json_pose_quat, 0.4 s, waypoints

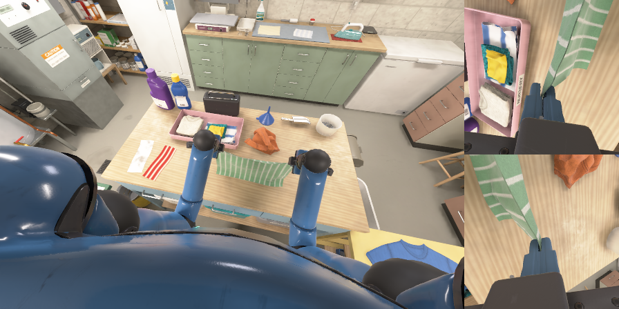R 481 -188 237, 45 0 -89, 89 -2 45, 2. L 486 171 235, 45 0 -89, -89 1 -45, 5. Base. Camera 97 15 851, 52 11 -85, 21 -98 0
{"right": {"position": [0.481, -0.188, 0.237], "rotation": [0.163, 0.694, 0.682, 0.164], "gripper": 0.002}, "left": {"position": [0.486, 0.171, 0.235], "rotation": [0.165, -0.685, 0.691, -0.163], "gripper": 0.005}, "base": [0.000, 0.000, 0.000]}

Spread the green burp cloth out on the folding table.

{"right": {"position": [0.512, -0.189, 0.214], "rotation": [0.162, 0.694, 0.682, 0.163], "gripper": 0.000}, "left": {"position": [0.517, 0.171, 0.212], "rotation": [0.164, -0.685, 0.691, -0.162], "gripper": 0.000}, "base": [0.000, 0.000, -0.001]}
